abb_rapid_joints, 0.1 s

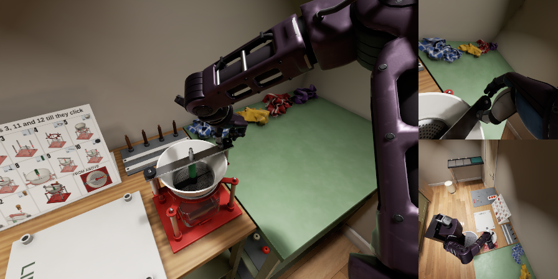R joints 135 22 -140 109 93 -76 130, 499 -161 255, 0 0 -100, 52 -86 0, 35, tips 11 16 105, 20 63 105, 6 63 106, -8 33 54, -18 33 49. Torso joints 725. Base. Head -14 41. Camera 134 -21 595, 73 -18 -66, -24 -97 0
MoveAbsJ [134.8,21.5,-139.9,109.2,93.1,-76.1,130.2], vmax, fine, tool0;
g_MoveTo 34.8;
Set_thumb [11.3,15.8,104.5];
Set_index [19.5,63.0,105.0];
Set_middle [5.7,63.3,105.6];
Set_ring [-7.9,33.1,53.8];
Set_little [-18.0,32.8,48.5];
Set_torso [725.1];
Set_base [0.0,0.0,0.0];
Set_head [-14.0,41.0];

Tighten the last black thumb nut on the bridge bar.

MoveAbsJ [137.2,29.0,-140.1,116.8,81.4,-67.2,115.7], vmax, fine, tool0;
Set_thumb [11.6,16.2,104.7];
Set_index [19.5,63.1,105.0];
Set_middle [5.7,62.3,105.6];
Set_ring [-8.7,33.1,55.1];
Set_little [-17.9,32.8,50.1];
Set_torso [724.0];
Set_base [0.1,0.1,0.0];
